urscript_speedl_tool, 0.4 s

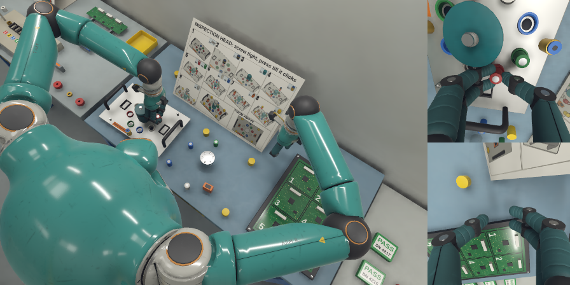R 237 800 362, 0 100 0, 71 0 71, 30, tips 0 -24 145, 12 23 147, -12 23 147. L -181 856 513, -4 100 -4, 49 6 87, 6, tips 0 11 144, 12 -12 145, -12 -12 145. Base. Camera 897, 2 90 43, 100 -2 0

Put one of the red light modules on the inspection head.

speedl(in_tool([0.000, 0.000, 0.000, 0.00, 0.00, 0.00]), a=5) # right
rq_move(195) # right
set_thumb([0.000, 0.000, 0.000]) # right
set_index([0.000, 0.000, 0.000]) # right
set_middle([0.000, 0.000, 0.000]) # right
speedl(in_tool([-0.001, 0.000, -0.020, 0.00, 0.00, 0.00]), a=5) # left
rq_move(227) # left
set_thumb([0.000, 0.035, 0.012]) # left
set_index([0.000, -0.031, 0.007]) # left
set_middle([0.000, -0.029, 0.007]) # left
set_base([0.000, 0.000, 0.000])
